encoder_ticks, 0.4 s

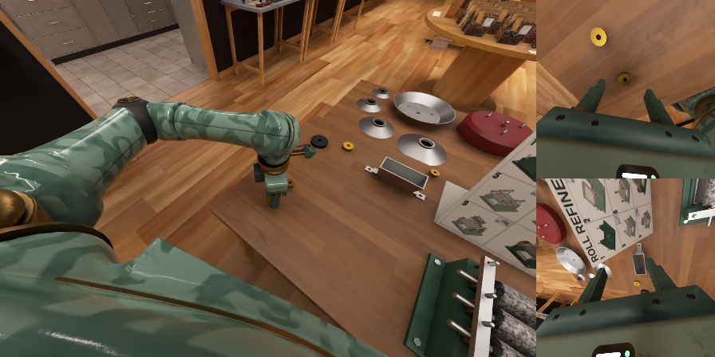R joints 126 64 -94 98 -124 113 102, 528 -375 1148, 33 0 -94, -91 26 -32, 68. L joints 78 36 -82 122 112 -117 63, 388 118 893, 1 -1 -100, -87 -50 0, 68. Torso joints 296. Base. Camera 149 29 1321, 53 23 -82, 40 -92 0
3477,2779,984,3162,641,3334,3205,68,2936,2460,1120,3439,3324,722,2763,68,296,0,0,2048

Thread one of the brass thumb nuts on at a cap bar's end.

3477,2779,984,3162,641,3334,3205,68,2907,2457,1113,3424,3288,732,2746,45,296,0,0,2048
